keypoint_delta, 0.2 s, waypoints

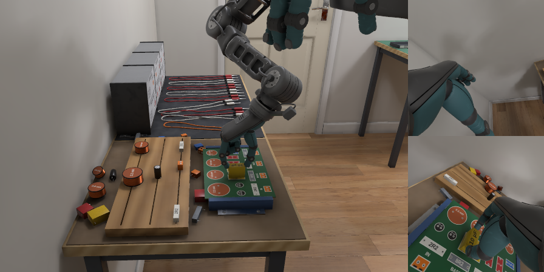R 78 445 720, 2 100 0, -100 2 -7, 22, tips 15 21 124, 15 72 125, 6 45 64, -10 42 56. L 118 55 339, 0 100 0, 90 0 43, 96, tips 15 12 123, 21 -106 124, 4 -106 125, -13 -107 122. Base. Camera 514, 0 45 89, 100 1 0

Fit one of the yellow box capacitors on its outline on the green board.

R500504500485500499515499501t501514498i502487497m500500500r500500500 B500500500
